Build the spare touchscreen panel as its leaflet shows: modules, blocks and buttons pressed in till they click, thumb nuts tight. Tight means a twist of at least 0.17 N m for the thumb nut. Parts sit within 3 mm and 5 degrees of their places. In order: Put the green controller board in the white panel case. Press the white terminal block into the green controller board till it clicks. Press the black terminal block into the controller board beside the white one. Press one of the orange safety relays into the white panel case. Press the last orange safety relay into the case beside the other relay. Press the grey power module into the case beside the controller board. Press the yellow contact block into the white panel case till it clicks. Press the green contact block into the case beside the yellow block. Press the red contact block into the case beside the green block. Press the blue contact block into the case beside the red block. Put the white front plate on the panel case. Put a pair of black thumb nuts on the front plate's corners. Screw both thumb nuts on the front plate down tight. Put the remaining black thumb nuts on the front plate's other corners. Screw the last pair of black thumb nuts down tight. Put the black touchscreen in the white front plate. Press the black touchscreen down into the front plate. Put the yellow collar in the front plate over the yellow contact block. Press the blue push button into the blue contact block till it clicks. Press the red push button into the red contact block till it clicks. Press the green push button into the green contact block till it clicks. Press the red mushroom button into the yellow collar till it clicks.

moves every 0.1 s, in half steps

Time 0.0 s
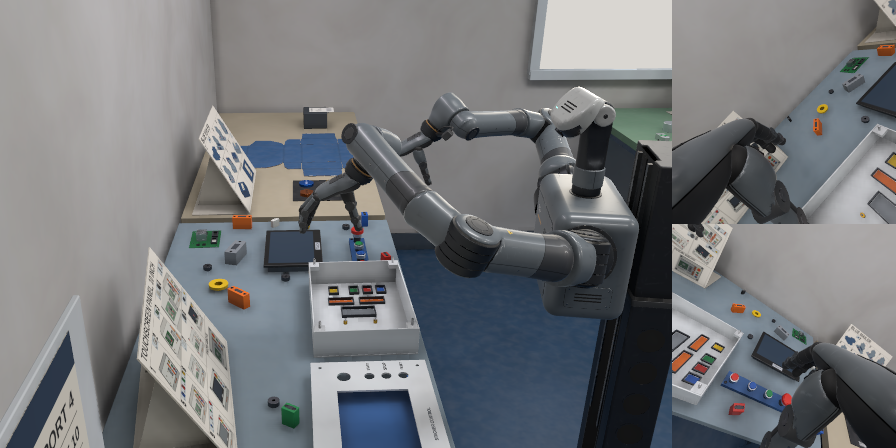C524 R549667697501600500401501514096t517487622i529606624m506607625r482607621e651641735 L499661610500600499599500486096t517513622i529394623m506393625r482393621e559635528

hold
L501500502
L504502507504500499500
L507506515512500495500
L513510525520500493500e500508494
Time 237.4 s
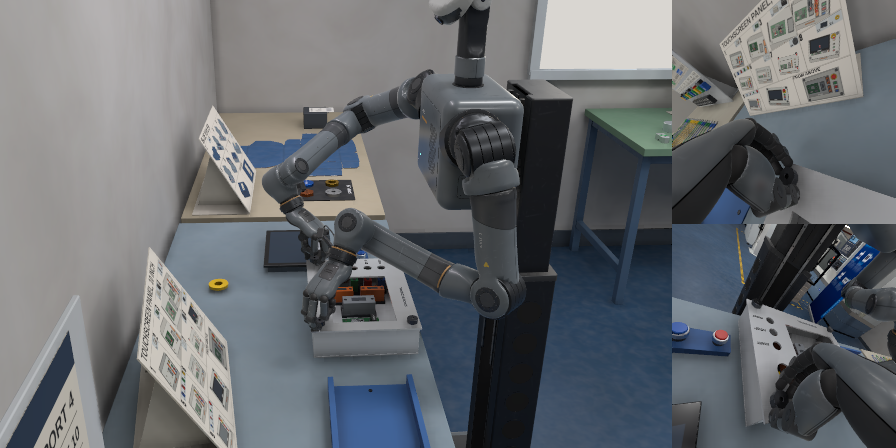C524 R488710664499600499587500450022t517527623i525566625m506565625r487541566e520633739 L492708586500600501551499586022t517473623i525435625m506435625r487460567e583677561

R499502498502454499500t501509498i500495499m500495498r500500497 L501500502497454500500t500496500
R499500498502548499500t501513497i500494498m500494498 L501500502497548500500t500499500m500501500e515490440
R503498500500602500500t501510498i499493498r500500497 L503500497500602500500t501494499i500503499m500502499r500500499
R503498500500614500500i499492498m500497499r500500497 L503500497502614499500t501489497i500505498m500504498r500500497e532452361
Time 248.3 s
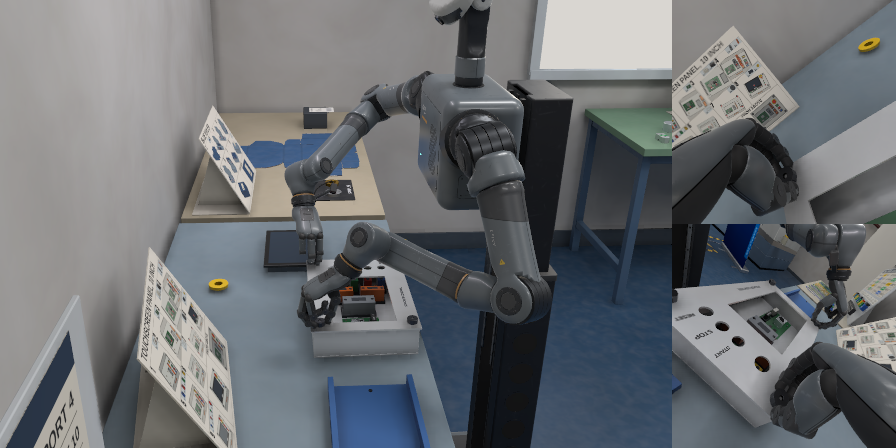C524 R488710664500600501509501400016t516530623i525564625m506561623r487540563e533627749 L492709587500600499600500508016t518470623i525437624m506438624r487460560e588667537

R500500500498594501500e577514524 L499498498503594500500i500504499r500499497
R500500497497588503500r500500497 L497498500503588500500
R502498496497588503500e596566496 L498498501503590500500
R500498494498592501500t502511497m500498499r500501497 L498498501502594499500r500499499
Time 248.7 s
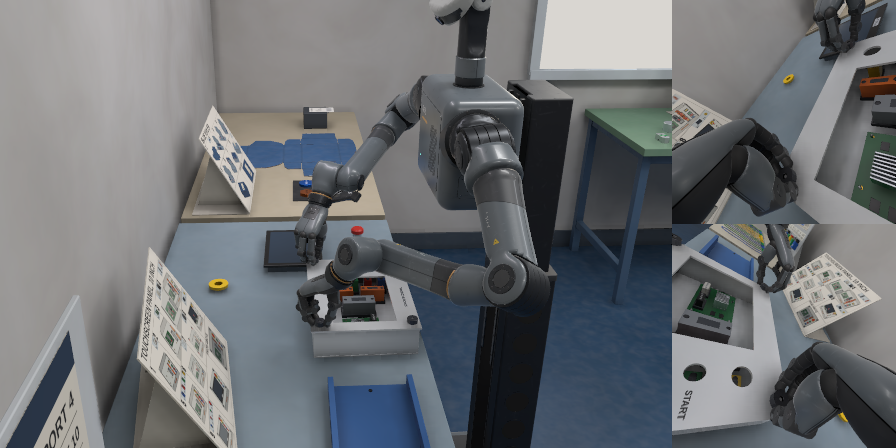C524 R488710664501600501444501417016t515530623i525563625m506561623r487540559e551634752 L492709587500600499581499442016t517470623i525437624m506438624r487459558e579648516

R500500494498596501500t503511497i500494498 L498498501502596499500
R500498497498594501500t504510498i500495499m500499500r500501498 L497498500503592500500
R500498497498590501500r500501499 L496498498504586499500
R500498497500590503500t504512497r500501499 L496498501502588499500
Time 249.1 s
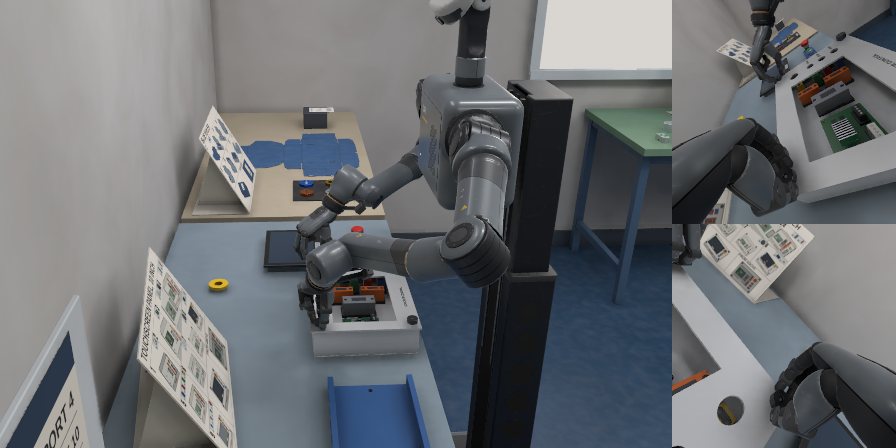C524 R488710665501600500404501473016t516529624i525563625m506561624r487542557e572657738 L492709587500600499526499404016t517470623i525437624m506439624r487458557e557628507

R499498496500596503500t504511497r500501499 L497498503502596499500
R499500496500602500500t503508498i500495498m500499499 L497498503503604497500
R499498496500610500500t503507498e506564364 L498498504503610497500
R496498495500614500500t502505499i500497499 L498498504503614497500t500493498i500503499m500502499r500499499
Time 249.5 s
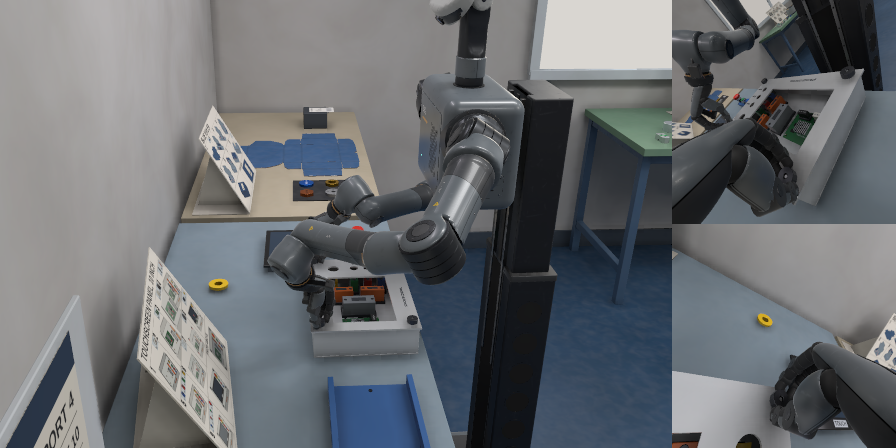C524 R488710665500600499413501550017t516529623i525564625m506561624r486542556e580673711 L492709587499600499450499414016t517471623i525437624m506439624r487458557e541630513

R496498495501616502500t500501500i500499500m500500501 L500496506502618499500t500498500i500501500m500501500r500499500
R499498496501602502500t501500500i500501501m500501501 L500496506500604497500t500501500i500499500m500499500r500501500
R499498496500558500500t501500500i500502501m500502501 L500498506500558497500t500501500i500498500m500498500r500501501
R500498497500520500500t501499500i500503500m500501499 L500498506499518498500t500501500i500498500m500497500
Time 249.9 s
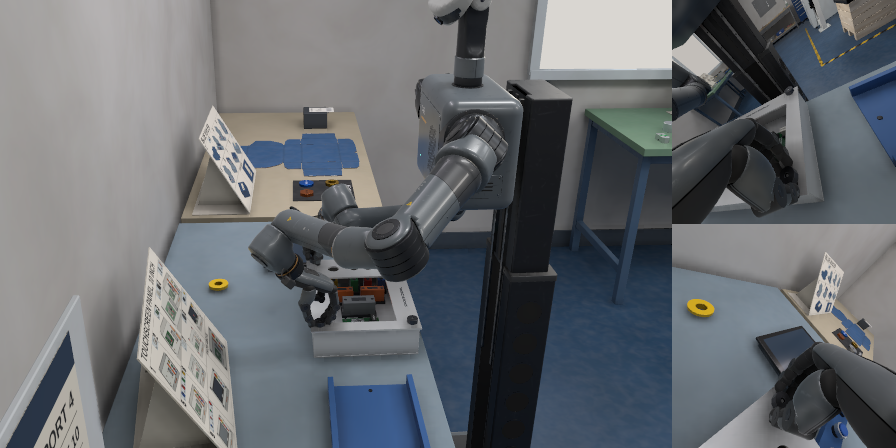C524 R488709664500600499455500589020t516528624i525565626m506564625r486542556e576678686 L491709587500600500410500456020t518473623i525435624m506437624r487458557e528633522

Rt500498500i500503500m500501499 Lt500502500i500498500m500497500
Rt500494499i501507499m500506499r500499503 L501498502t499507500i501493500m500492500r500500502
R500500500t500493500i501508500m500510500r500498506 Lt499507500m500492501r500501505
Ri501506499m500508500r500498507 Lr500502506
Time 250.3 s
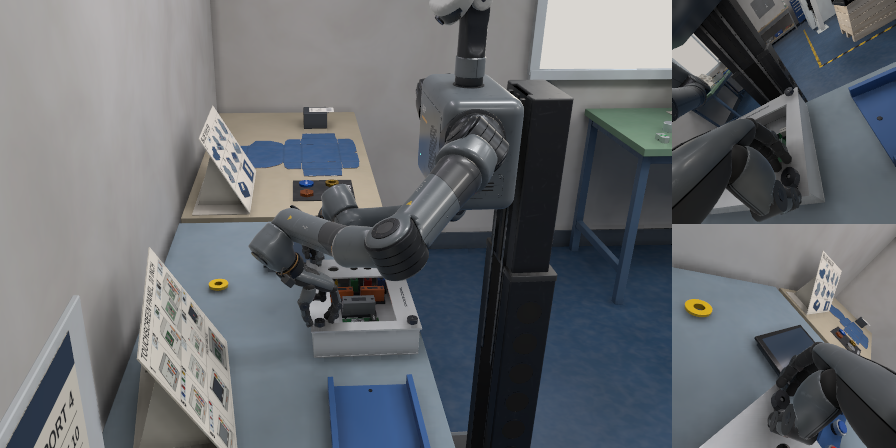C524 R488709664500600500456500590034t516522623i526572625m506572624r487541561e575678685 L492708588500600500410500456034t517479623i526429624m506429624r487459561e527633523

Ri500502500r500499506 Lt500501500i500498500r500501505
R501500502500498500500t501499500m500500501r500500504 Lm500499500r500500504
R500498503500464500500m500499500r500500503e509498548 L500498500500466500500m500499500r500500503
R498496504502418499500m500499500 L500496500500418500500
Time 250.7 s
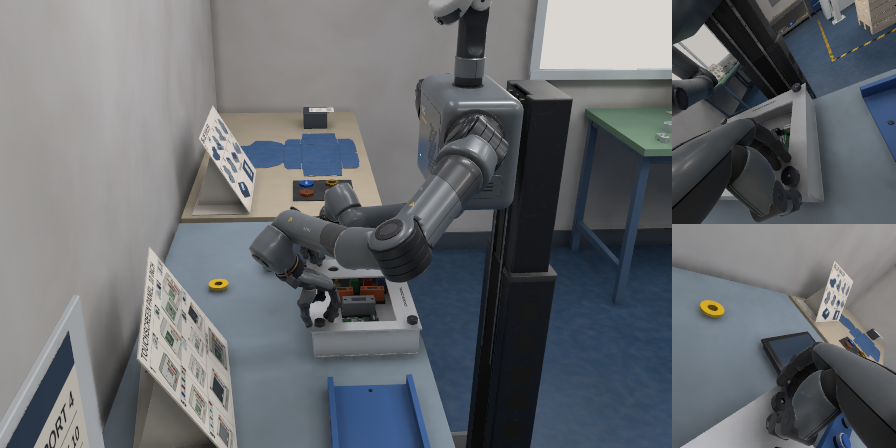C524 R487709664500600500439500579036t517520623i526573625m506573625r487540566e576678690 L491708588500600499420500440036t517480623i526428624m506427625r487460566e529633521

R501496504502392499500e525472636 L502496499498390501500
R503496500500384500500 L500498497498384501500
R503498500498386501500e503440644 L500500497501386502500
R500500500498392501500 L499500498500390503500
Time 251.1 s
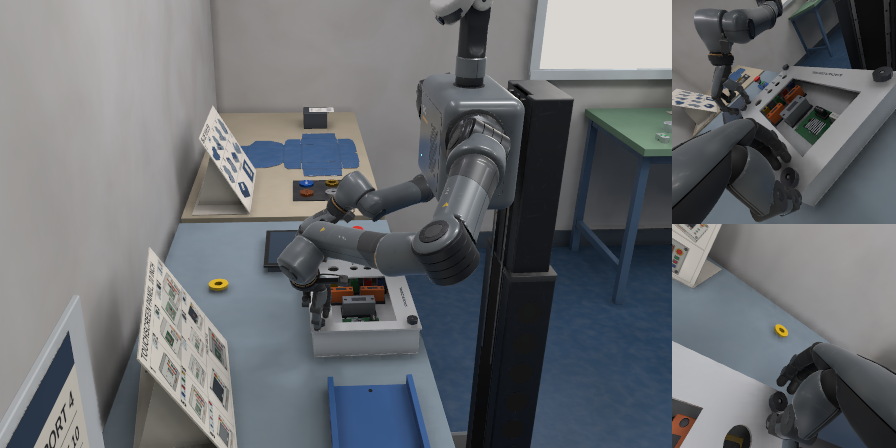C524 R488709665500600501400500505036t517520623i526573625m506573624r487540566e579669720 L491708587500600499494499400036t517479623i526428624m506427625r487460566e546629510

R497498500500398500500 L499500498500398503500e583494475
R497498500500408500500 L500500500501408502500
R500498500497412500500 L503500500501412502500e585544502
R500498500497410500500 L503500503500410503500
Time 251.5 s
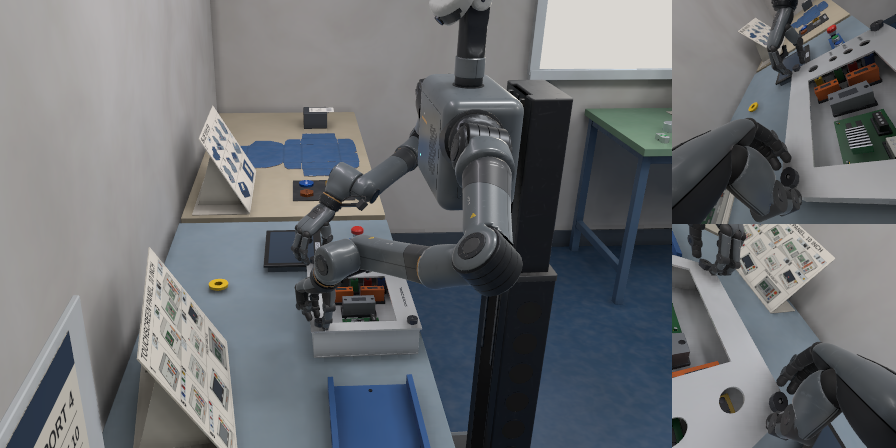C524 R488709664500600501421500438036t517520623i526573625m506573624r487540566e568652743 L492708587501600499559499420036t517479623i526428624m506427625r487460566e563632507

R500500500499406498500 L503500503500406503500
R498500501499406498500 L500500500500404503500
R495498504500410500500 L497500497497404503500
R495498504502412499500t500501500i500497500m500499500 L500500497497406503500t500499500m500502500
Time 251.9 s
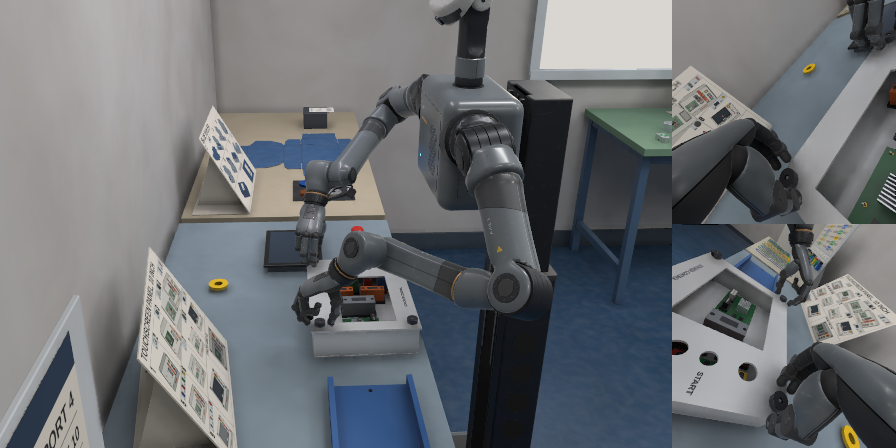C524 R488710664499600501480501402036t517520623i526573625m506573624r487540566e545629753 L491708587501600500598499479036t517479623i526428624m506427625r487460566e582653520

R497498503500406497500t500507500i499492500m500493500e422484479 L502500499498404501500t500493500i499506500m500507500
R499496498499398498500t500511500i499494500m500489500 L502500499497398500500t500492500i499508500m500508500
R500498494499392498500i499494500m500495500 L500502500497392500500t500496499i500501500m500501499
R500500497500386497500t500504500i500495500m500495500 L501502502497388500500t499500500i500500501m500502500
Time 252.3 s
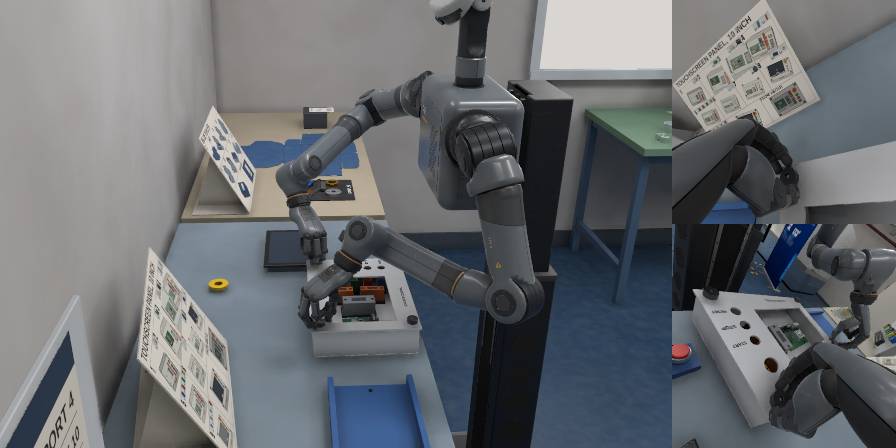C524 R488710664498600500555501417020t517529624i525566625m506565624r487540566e529630746 L492708586500600501584499554024t517473623i525432624m506433624r487460566e588672546

R500500497502384496500t500499500i500498500m500499500 L501502502497384500500t500502500i500504500m500504500
R499502496503384497500t500505499i500497499m500497499r500500499 L501504502497384500500t500503501i500505500m500504500e451530638
R497502497502444499500t501510497i500495498m500496498r500500497 L500502503496446498500t500500501i500502500m500501500
R499500498500540500500t501512496i500494498m500495498 L500500500497540500500t500493499i500502499m500501499r500500499
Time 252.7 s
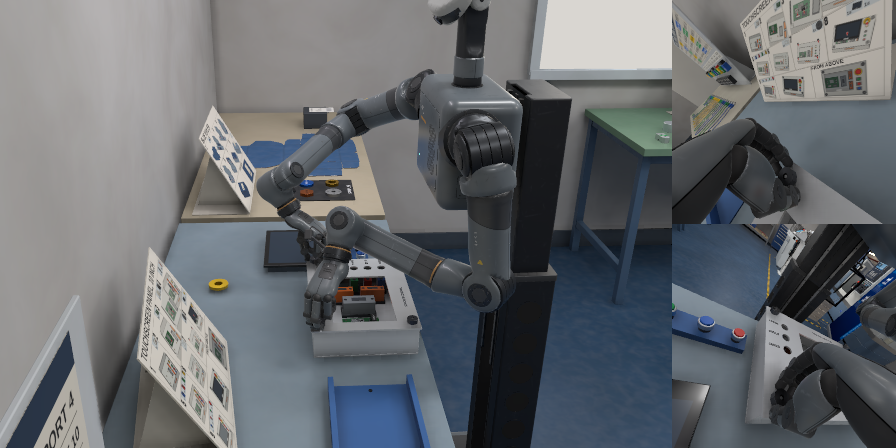C524 R488710664500600499590500456016t518531623i525566625m506562624r487540565e516634735 L491709587500600500545500589023t517475624i525436625m506436625r487460566e581678570

R502498499500598500500i499492498r500500497e558482553 L502500499500598500500t501487497i500505498m500505498r500500497e537474385
R502498499500614500500t500510497i499490497m500495498r500500497 L506498500500614500500t501486496i499506498m500506498
R500500500500614500500i499491498m500495499r500500497 L503498497501612502500r500500497e524442360
R499500498498610501500t502511497r500500497 L499500498503610500500t500490498i499507499r500500497
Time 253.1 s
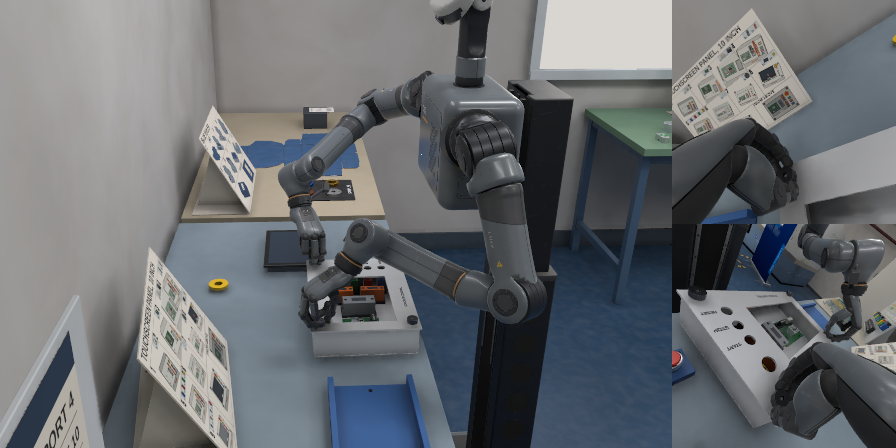C524 R488710664500600501527501404015t516531623i525565625m506561624r487540561e530630747 L492709587500600499597500526016t518470623i525437624m506438624r487460563e588670543

R497500500498604501500 L499498498502604499500r500500497
R498500501498594501500r500501497 L499498498502594499500r500500497
R499500498497588503500e577528514 L499500498503588500500r500500497e452408402
R500500497497588503500 L497500500503590500500
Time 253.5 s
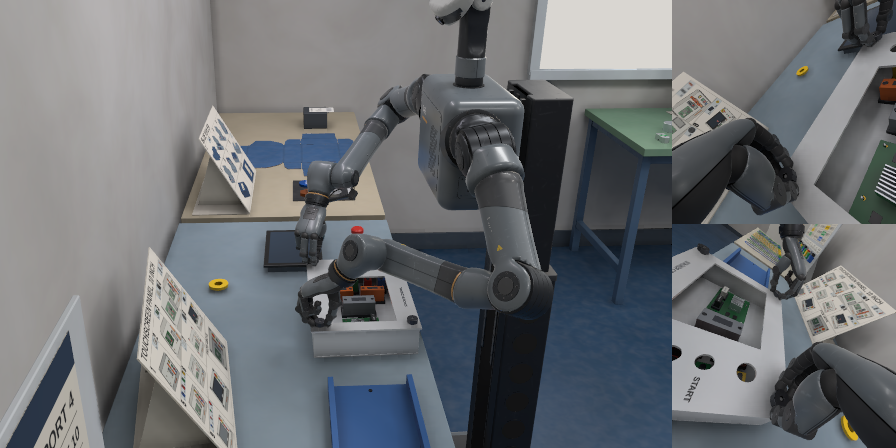C524 R488710664500600501457501410015t517530623i525564625m506560624r487541558e545629753 L492709587500600499590500456016t518470623i525437625m506438624r487460559e582652519

R500500497498592501500t502512497r500501499e607598473 L498500501502594499500
R497500497498594501500 L497498500502594499500i500505498r500499499
R499498498498592501500 L496498498504590499500
R499498498500588503500t503512497i500495498m500498498r500501499 L496498498504586499500e411440491
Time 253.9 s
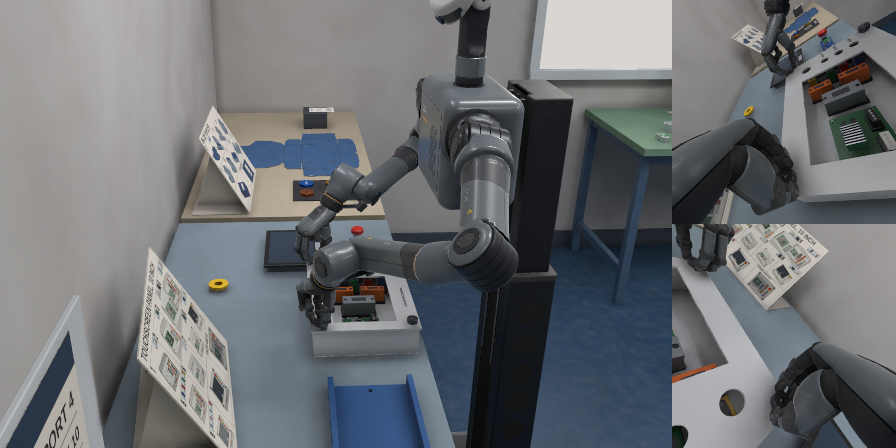C524 R488710664500600499409500459015t516529623i525563625m506560624r487542557e568651743 L492709587500600499540499408016t518471623i525437624m506439624r487459558e561630507

R499500498501590502500 L497498500502590499500t500489497r500499499
R499498498500596500500t503511498m500498499 L497498503502598499500
R499498498500602500500t503512497m500497499e527574376 L495498504503604497500
R499498498500610500500t503513497i499493498 L497498505503610497500
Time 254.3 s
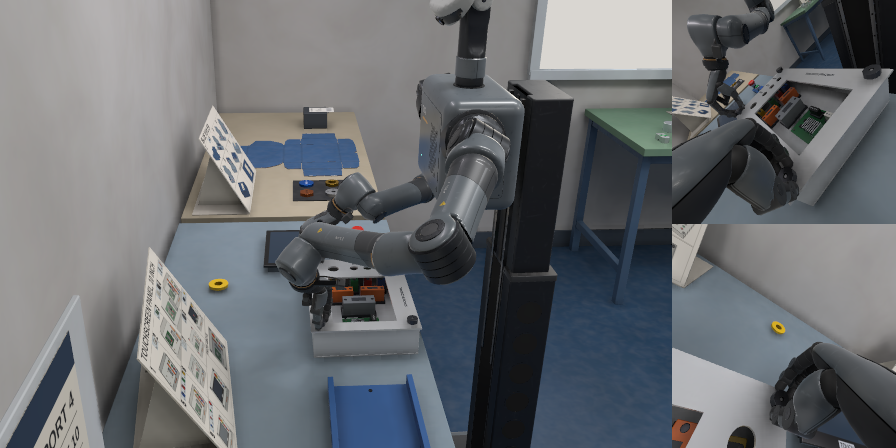C524 R488710664500600499405500532016t517530623i525564625m506560624r486543556e579670720 L492709587500600499467499406016t518470623i525437624m506438624r487458557e544628511

R499498498500616500500t502508498i500496499m500498499 L500498506502616499500t500494498i500503499m500502499r500499500
R497498497502616499500t500501500i500499500m500499500e470538353 L500498506502618499500t500499500i500501500m500501500r500499500
R497498497502598499500t500499500i500501500m500501500 L500496506500600497500t500501500i500499500m500499500r500501500
R499498498502552499500t500498500i500502500m500502500 L500496506500552497500t500501500i500498500m500498500r500501500
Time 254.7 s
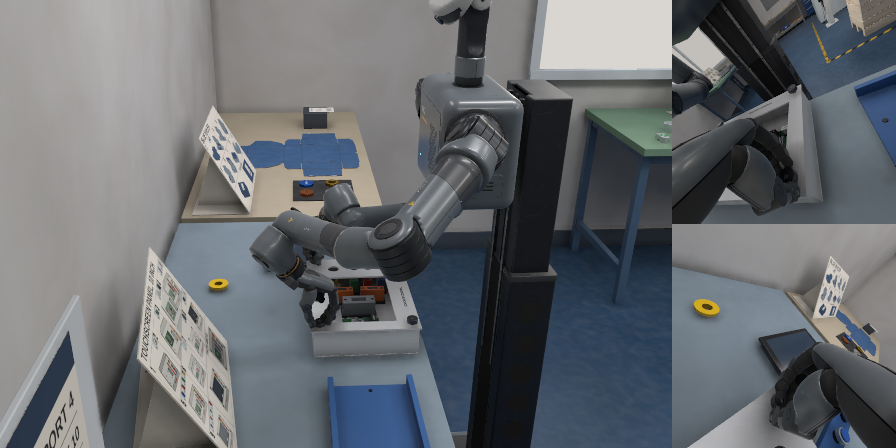C524 R488710664500600499453501588019t516528624i525564625m506562624r486543556e575678690 L491709587500600500411500454019t518472624i525436625m506438624r487458557e528633521

R502498499t501498500i500503500m500502500 L501498504500516500500t500501500i500498500m500497500
Rt501498500i500503500m500503500 Lt500502500i500498500m500497500
R502500499500500500500t501494500i501507500m500509500r500499503 Lt499507500i501493500m500492500r500501503
Rm500509500r500499505 L498500501t499507499m500492500r500501505
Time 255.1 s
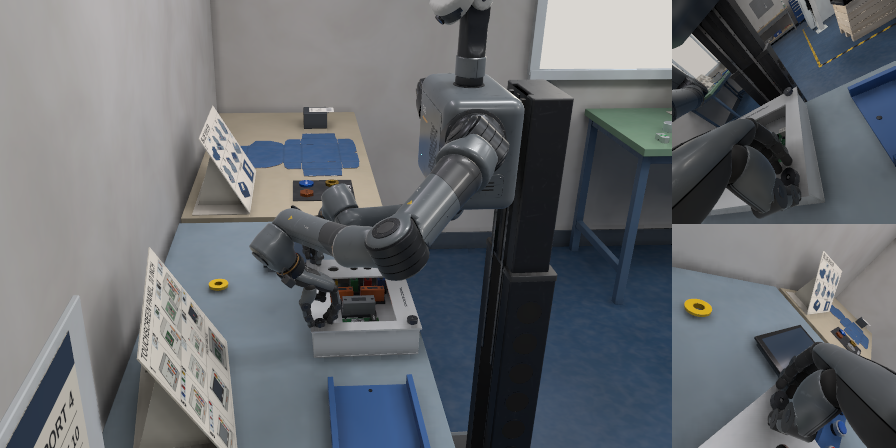C524 R488709664500600500455500590029t517523624i526570625m506568624r487542558e574678687 L492709588500600500410500457030t518477624i526431624m506432624r487459559e527633523

Rr500499505 Lt499506500m500494501r500502506
Rr500499506 Lt499501500i500498500m500497501r500501506
Rr500499505 Li500499500
R503500500r500499504 Lr500499503
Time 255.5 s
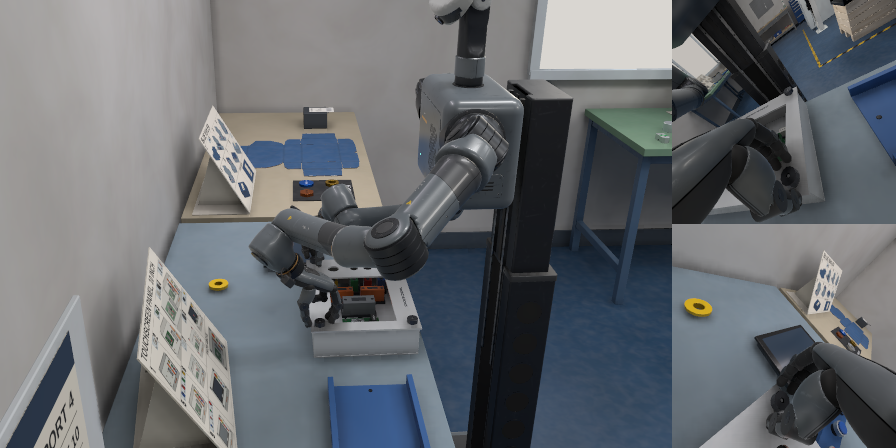C524 R488709664500600500455500590035t517521624i526573625m506572624r487541565e574678687 L492709588500600500410500457036t517480624i526428624m506427625r487460565e527633523

R503500500
hold
Rr500500501
hold
R500498500500498500500 L500500500500496500500
R500496500500460500500 L500498500500460500500
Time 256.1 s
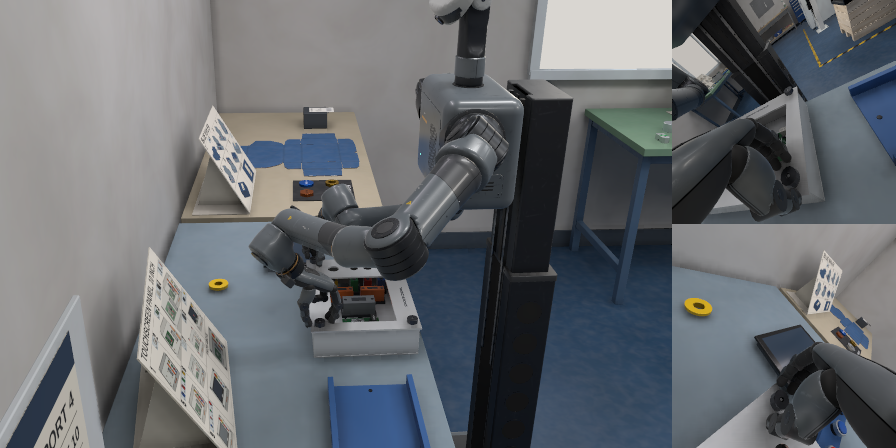C524 R488709664500600500455500589035t517520624i526573625m506572624r487540567e575678688 L491709588500600500410500456036t517480624i526427624m506427625r487460566e527633523

R498496501501414502500e525486607 L500494497500414500500
R500496503501390502500 L502494499500390500500
R503496503500384500500e514452647 L502496499498384501500e580470446
R501498502500388500500 L500500497498386501500
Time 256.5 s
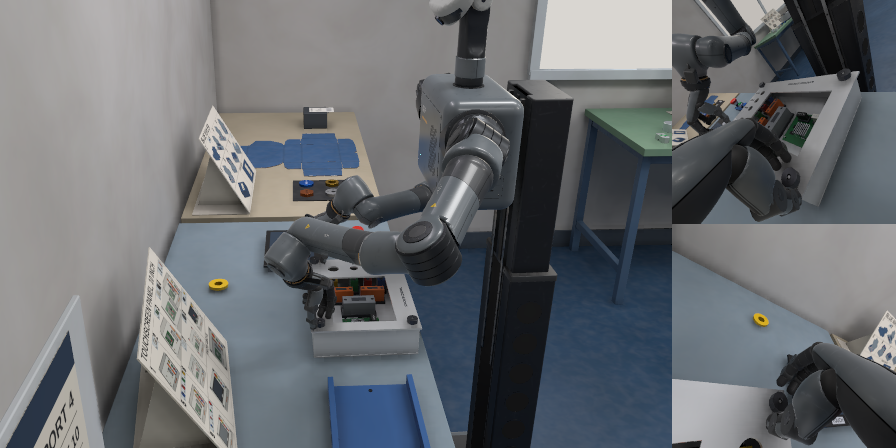C524 R488709665500600501406500534036t517520624i526573625m506572624r487540567e579672714 L491708587500600499465499407036t517480624i526427624m506427625r487460566e542629512

R500500500500392500500 L499502498500390500500
R499498498497398500500e461414622 L499502498501398502500e583500477
R499496498497408500500 L500500500501408502500e588526489
R497498500498412501500 L504498502501412502500
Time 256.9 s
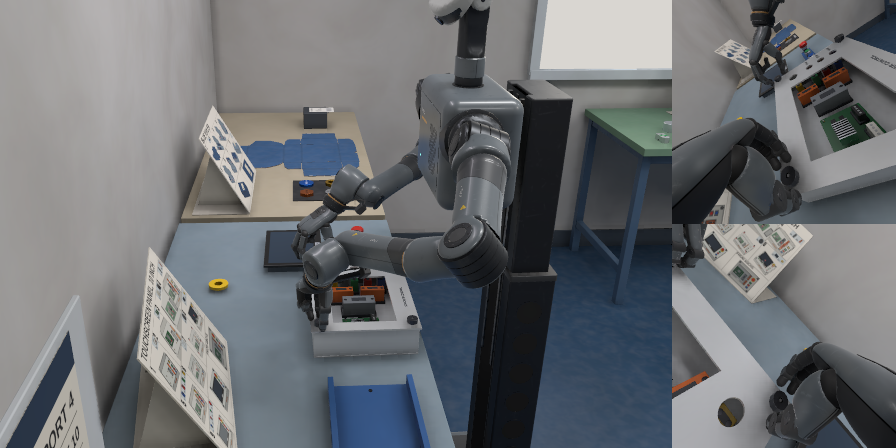C524 R488709664500600501409500459036t517520624i526573625m506572624r487540567e571655740 L491708587501600499540499408036t517480624i526427624m506427625r487460566e559629507

R499500498500410500500 L503498503500410503500e595576522
R500500500499406498500 L501500502500406503500
R497498503499408498500 L500500500500404503500
R495496504499412498500e401416513 L499500498497408503500
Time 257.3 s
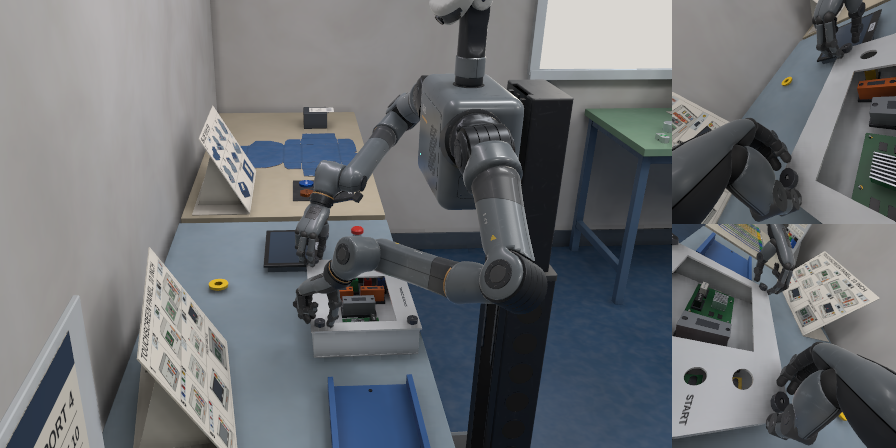C524 R488710664500600501457501410036t517520624i526573625m506572624r487540567e549632753 L492708587501600501589499455036t517480624i526427624m506427625r487460566e579648516

R497498503499414498500t500502500i500498500m500499501 L500500497497410503500t500498500i500501500m500502500
R497498500500408500500t500508500i499493500m500494501 L502500499498406501500t500493500i499507500m500508500
R499496498500400500500t500506500i499495500m500495500 L503500500497398500500t500494500i499505500m500505500
R500496497500392497500t500506499m500497499r500500499 L500502500497392500500t501495499i500502500m500502499r500500499e499574629
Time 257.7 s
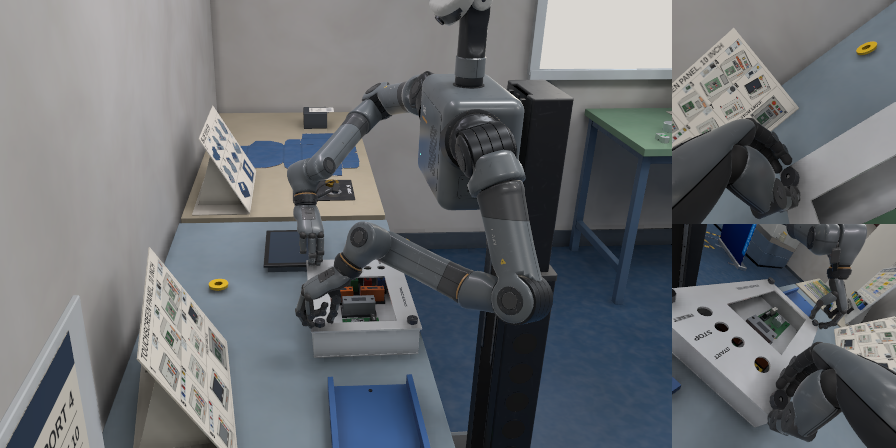C524 R488710664498600501526501403025t517526624i525568625m506568625r487540567e532627749 L492708586500600501597500525026t517475624i525432625m506433625r487460566e588668539

R499498496500386497500t500503500i500496500m500496500r500499500 L501504502497388500500t500497500i500502500m500504500r500500501
R499500496500384497500t500503500i500495500m500495500r500499500 L501502502497384500500t500497500i500504500m500505500
R500502497503384497500t500503500r500500501 L501502502497384500500r500500501e451532638
R500502497502446499500t500502499i500499499m500500499r500501500 L500502503497446500500t501500500i500500499m500501500
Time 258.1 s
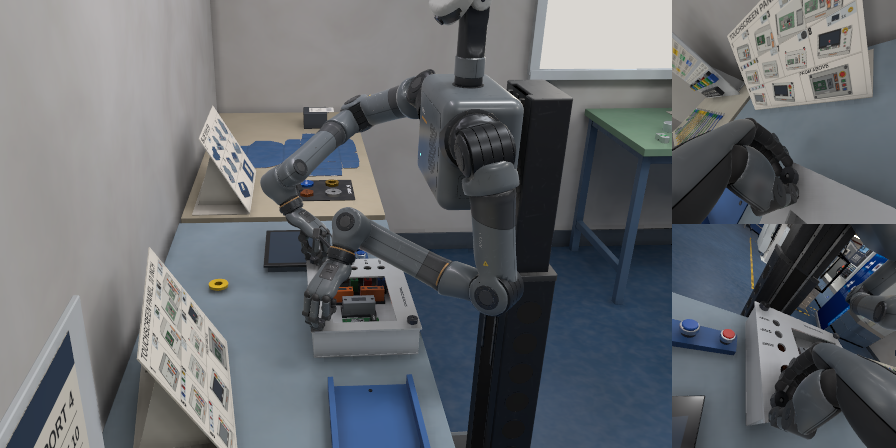C524 R488710664499600499591500458019t517528624i525564625m506563625r487540567e516632736 L492709586499600501543499590020t516473624i525435625m506437625r487460567e582678569

R499500496502540499500t500507498i500498499m500499499r500501498 L498502501497540500500t501495499i500501500m500501499r500500498
R502500499500598500500t501511497i500494498m500497498r500500497 L503500497500598500500t501490497i500503499m500504498r500500497e536474384
R503498500498614501500r500500497 L506498498500614500500t501487497i500505499m500505498r500500497
R502498499500612500500t502511497i499492498m500496498r500500497 L503498497500612500500t500488497r500500497e522442361
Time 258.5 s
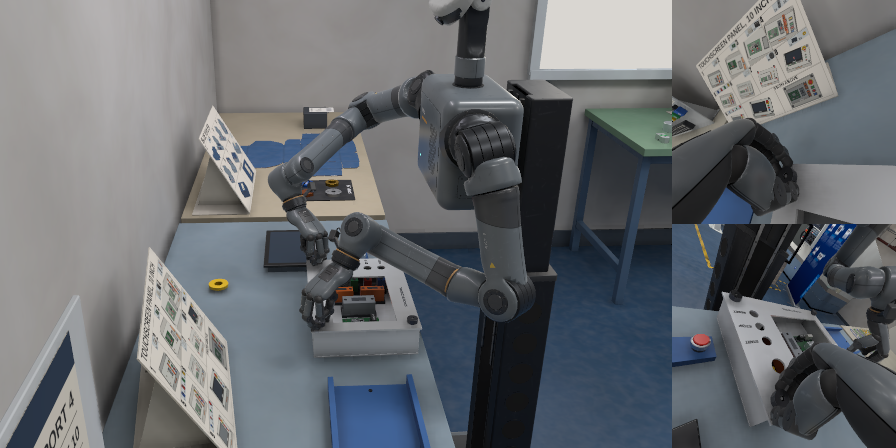C524 R488710664499600500555501417017t515530623i525564624m506563623r487540564e526630744 L492709587500600499584500554017t518470623i525436624m506438624r487459565e587673550

R500500500499606498500t503511497m500496499r500500497 L499498498502606499500i500506498m500505498r500500497
R500500500497600500500r500500497 L499498498503600500500i499507498r500500497
R502498499497592503500r500500497e577508524 L499498498503594500500t500489497r500500497e473414393
R502498499497586503500 L497498500503588500500r500500497
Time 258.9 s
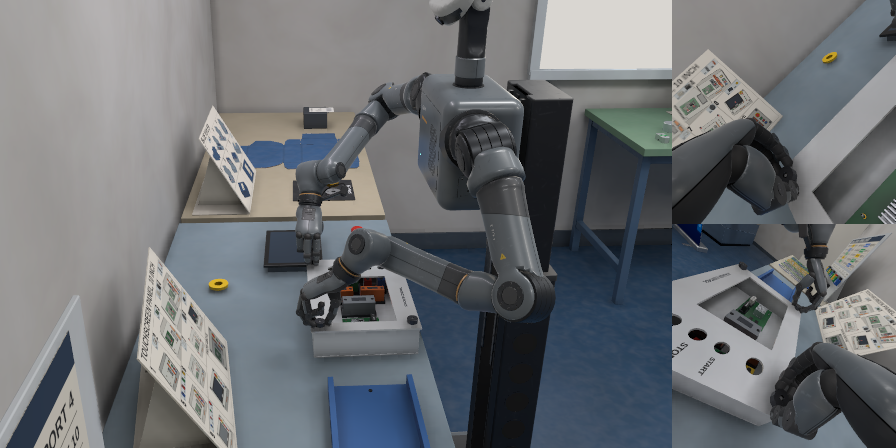C524 R488710664500600501483501402016t516530623i525564625m506562623r487541560e541628752 L492709587500600499598499481016t518470623i525436624m506438624r487459561e585657525

R502498496498588501500r500501497e596568496 L498498501503588500500
R503498495498592501500 L498498501503594500500r500499497
R502498496497594503500 L498498501502596499500
R500498497500592503500t504512497r500501499 L497498500502590499500
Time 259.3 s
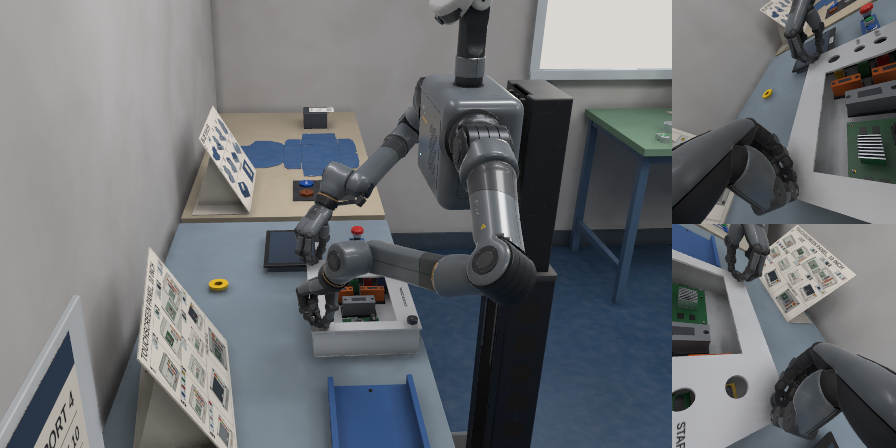C524 R488710664501600500424501435016t515529623i525563624m506562624r487541558e563646747 L492709587500600498562499422016t517470623i525437624m506439624r487459557e567635508

R500498497500590503500 L497498500504586499500i500504499m500504499r500499499
R500498497498590501500 L497498500503588497500
R500498497500594500500 L497498503502594499500
R499498496501598502500e528572378 L498498504503600497500
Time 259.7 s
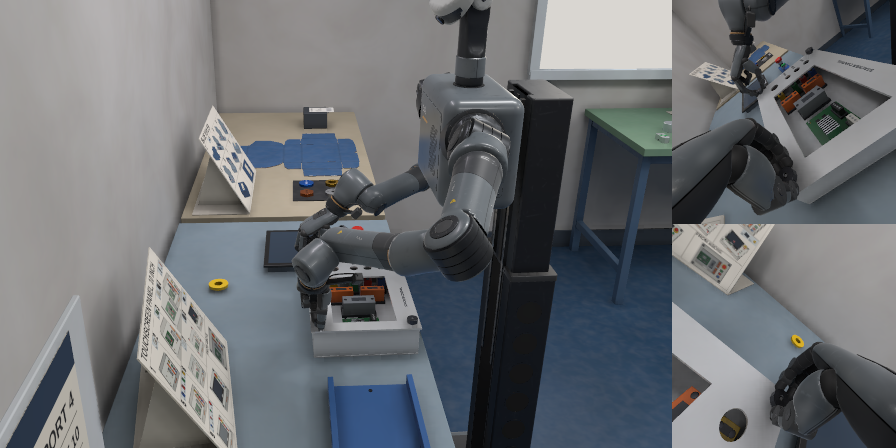C524 R488710665501600499400501499016t517530623i525564625m506562624r487542557e579666726 L492709587499600498500498400016t518470623i525437624m506439624r486458557e549626508

R499498496501606502500 L498496504503608497500
R497498497500614500500t502508498i500495499m500498499e491554356 L500496506503614497500t499492498i500504499m500503499
R499496498500616500500t501502500i500499500m500499500 L500498506502616499500t499498500i500501500m500501500
R499496498501606502500t500499500i500501500m500501500 L501498507500606497500t499501500i500499500m500499500
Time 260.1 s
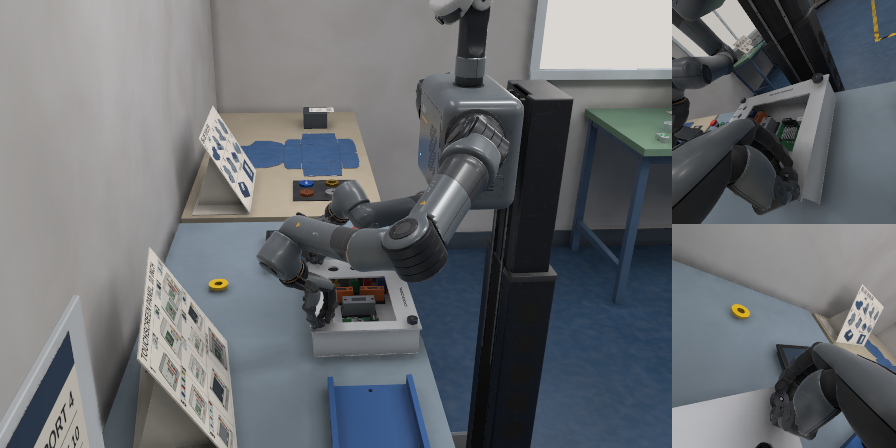C524 R488710665500600499432501574017t516529623i525564625m506562624r487542557e579677696 L491709587499600500426499433017t519471623i525436624m506439624r486458556e532631518

R500498497501564502500i500502500m500502500 L501498504499564498500t499501500i500499500m500498500
Rt500499500i500503500m500503500 L503498503499522498500t500501500i500498500m500497500
Rt501498500i500503500m500503500 Lt500502500i500498500m500497500
R502498499t501494500i501506500m500507500r500499502 Lt500506500i501494500m500491500r500501502
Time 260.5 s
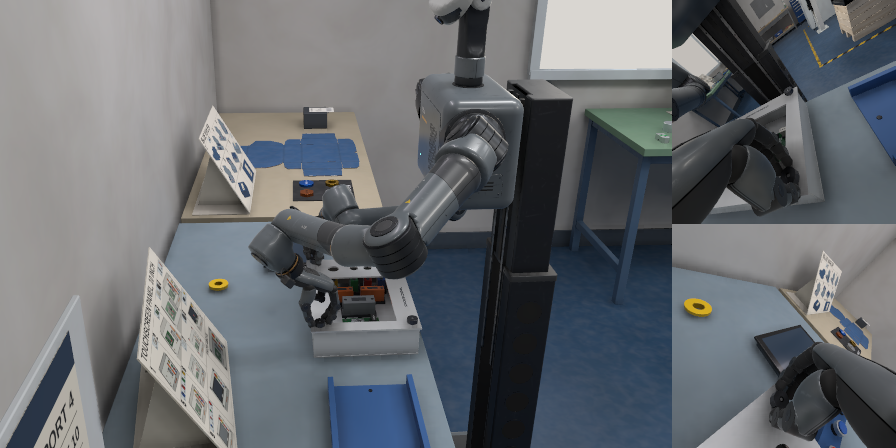C524 R488710664499600500455500589022t516527623i525567625m506565624r487542557e576678686 L492709588500600500410500457023t518474624i525434624m506436624r486458556e527632523

Rt500494500i501506500m500507501r500499505 Lt499507499i501494500m500491500r500501505
Rt500495500m500506501r500498506 Lr500502506
R497500500r500499506 Lt499502500i500498500r500501506
Rm500502500r500499505 Li500499500r500501505
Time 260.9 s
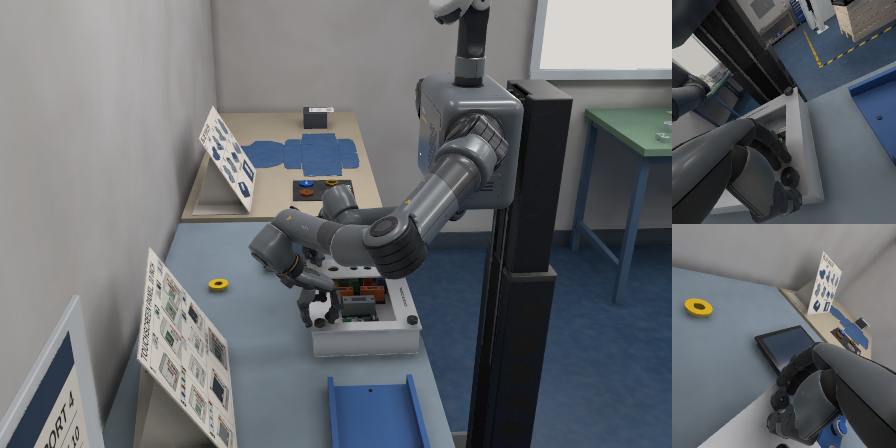C524 R488710664499600500455500589034t517521623i526573625m506572625r487540563e576678686 L492709588500600500410500457036t517480623i526428624m506428624r487460563e526632523

Rr500500503
Lr500500502
hold
hold
R498498501500470500500e507500539 L500498500500470500500
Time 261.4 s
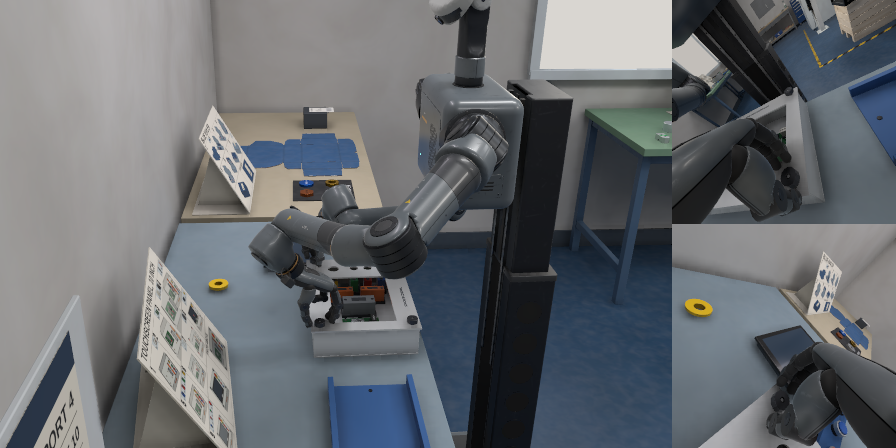C524 R488710664499600500455500589035t517521623i526573625m506573625r487540566e576678686 L492709588500600500410500457036t517480624i526428624m506427624r487460566e526633523

R498494501500422500500 L499496498498422501500
R501494502502394499500e527474634 L499494498498392501500
R504496502500386500500i500499500 L502496499498384501500t500499500
R501500502500388500500t500506500i499493500m500494500 L500500497501388502500t500494500i499505500m500505500
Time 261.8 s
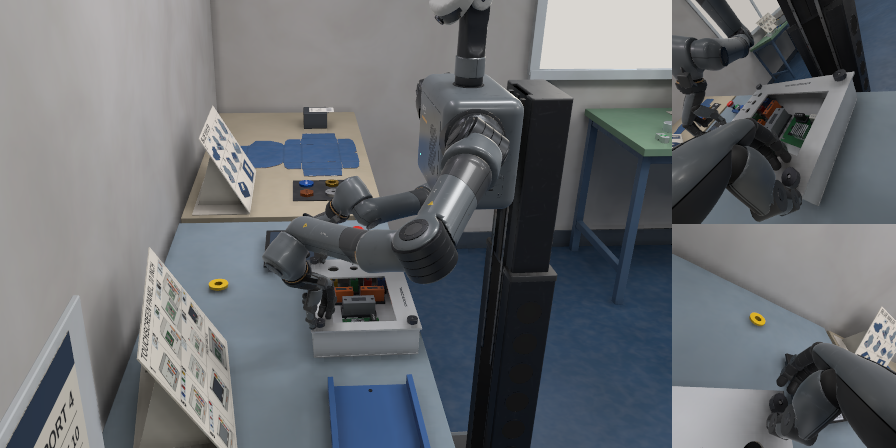C524 R488709664500600500408500538035t517521623i526573625m506573625r487540566e580673711 L491708587500600498461499408036t517480624i526427624m506427624r487460566e540629513

R500500500500394500500t500511500i499489500m500489500e486436632 L499502498501394502500t500489500i499510500m500511500
R500500500499400498500t500504500i500498500m500498500 L499502498498400501500t500496499i500501500m500501500e579492473
R498500501499406498500i500498500m500499500 L500500500500406503500t500499500i500501500m500501500e582516486
R497498500498412501500i500499500m500499500 L501500502503412503500t500502500m500503500
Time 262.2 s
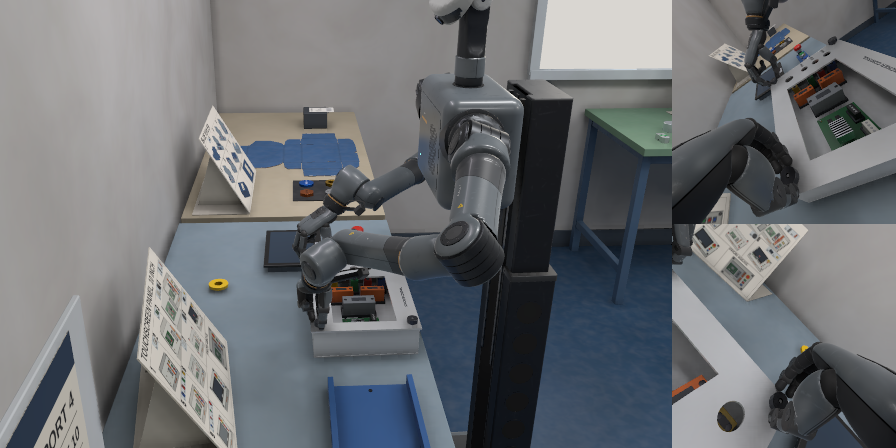C524 R488709664500600501407501463024t517526624i525566625m506568625r487540566e573657737 L491708587501600499536498407025t517473623i525432624m506432624r487460566e557628507

R499500498497412500500t500505499i500495499m500495499 L503502503501412502500t500497500i500504500m500504500e591570515
R499502498499406498500t501510498i499493498m500494498r500500497 L503502503500406503500t501491498i500506499m500505499r500500497
R497502503500428500500t501513497i499493498m500494498 L499502498498426504500t501487497i499507499m500504498
R495500504497500500500r500500497 L497502500500498503500m500504498r500500497
